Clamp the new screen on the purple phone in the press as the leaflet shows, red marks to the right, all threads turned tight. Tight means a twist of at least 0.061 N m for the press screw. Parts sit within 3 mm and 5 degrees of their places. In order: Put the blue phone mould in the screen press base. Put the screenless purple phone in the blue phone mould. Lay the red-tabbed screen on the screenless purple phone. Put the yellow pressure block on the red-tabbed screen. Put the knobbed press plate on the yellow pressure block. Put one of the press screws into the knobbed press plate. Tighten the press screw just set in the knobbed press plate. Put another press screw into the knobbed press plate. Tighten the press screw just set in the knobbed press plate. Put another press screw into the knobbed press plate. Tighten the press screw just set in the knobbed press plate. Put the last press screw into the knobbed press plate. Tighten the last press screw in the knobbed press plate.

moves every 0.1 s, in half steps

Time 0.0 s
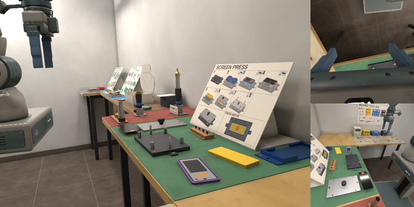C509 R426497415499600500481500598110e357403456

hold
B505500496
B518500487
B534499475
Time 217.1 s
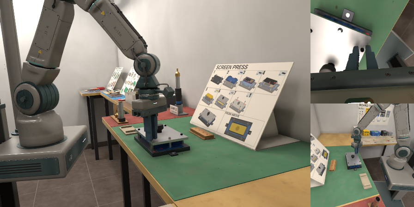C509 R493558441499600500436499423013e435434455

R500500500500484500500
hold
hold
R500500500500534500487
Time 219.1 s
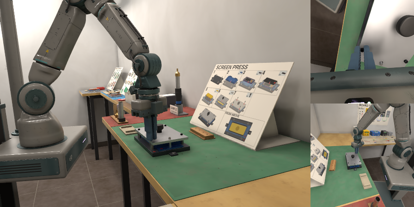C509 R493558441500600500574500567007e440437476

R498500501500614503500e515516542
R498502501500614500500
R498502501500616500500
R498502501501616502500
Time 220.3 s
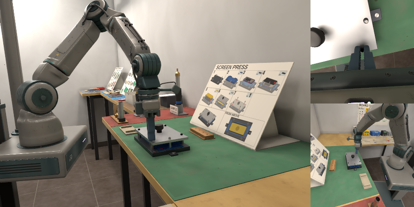C509 R493557441500600500517500401007e449450500

hold
hold
R500502500500464500510
R500502500500428500507
R499500498500404500500
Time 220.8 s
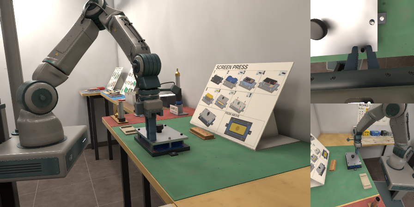C509 R493558441499600500541500409014e448447497

R500500500500392500500e483472459
R501500502500386500500
R501500502500384500500
R500498500502384499500
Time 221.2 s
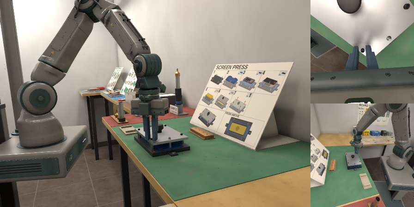C509 R493558441499600500596501470014e444442487

R500498500502384499500
R500500500500384500500
R500500500500384500500
R500498500500384500500e490490467
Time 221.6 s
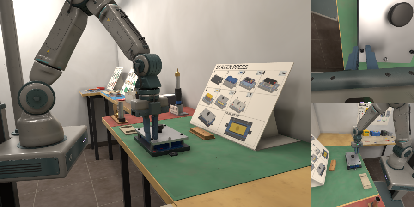C509 R493558442499600500584501555014e441438477

R499498498502384499500
R500500500502384499500
R502500499500384500500
R500500500500384500500
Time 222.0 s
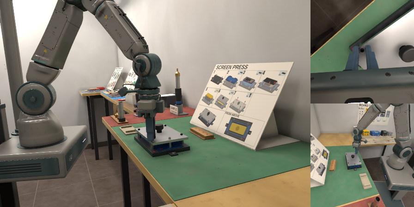C509 R493558441499600500511500599014e439436470

R500500500500384500500
R499498498499386498500
R500498500500386497500e493496480
R500500500500384500500
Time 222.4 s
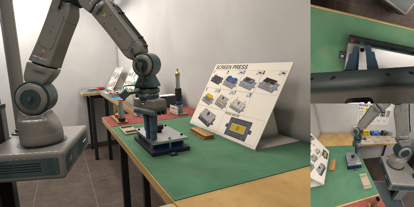C509 R493557441500600500439500580014e437435464

R500500500500384500500
R500500500500384500500
R499500498500384500500
R500500500500384500500
